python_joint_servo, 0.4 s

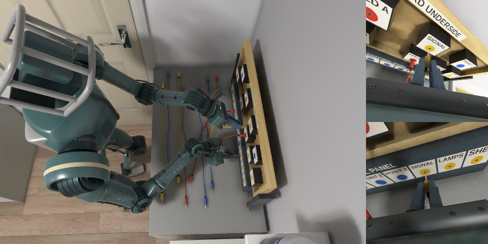R joints 20 9 -32 91 -17 -64 -134, 589 -134 64, 79 -11 -61, -15 -99 -2, 11. L joints 41 -10 -34 91 2 -74 -134, 599 -78 263, 76 -36 -54, -12 -90 42, 11. Torso joints 425. Base. Camera 342 -460 1173, 5 43 -90, 98 -17 -3
right.servo_j([0.351, 0.150, -0.552, 1.594, -0.298, -1.111, -2.345])
right.gripper.move(0.011)
left.servo_j([0.718, -0.174, -0.592, 1.582, 0.042, -1.291, -2.342])
left.gripper.move(0.011)
torso.move(0.425)
base.move(0.000, 0.000, 0.000)

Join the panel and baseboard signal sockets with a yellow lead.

right.servo_j([0.379, 0.153, -0.549, 1.558, -0.272, -1.089, -2.359])
right.gripper.move(0.000)
left.servo_j([0.744, -0.180, -0.585, 1.533, 0.052, -1.265, -2.345])
left.gripper.move(0.000)
